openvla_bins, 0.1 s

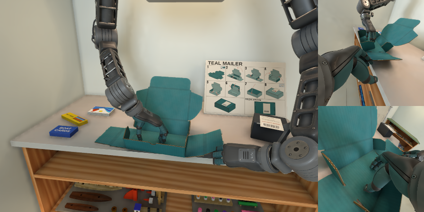R -33 124 698, -4 90 43, 99 -1 13, 62, tips 15 9 124, 21 85 125, 4 86 125, -13 86 122. L 224 160 578, 9 40 91, 98 13 -15, 45, tips 15 -16 125, 20 -76 126, 4 -77 125, -12 -78 122. Base. Camera 387, 2 -93 -36

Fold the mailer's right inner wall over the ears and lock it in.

128 128 128 128 128 128 174 128 128 128 128 128 128 128 128 128 128 128 128 120 115 131 119 111 139 121 128 128 128 128 128 128 128 128 128 128 128 128 128 128 128
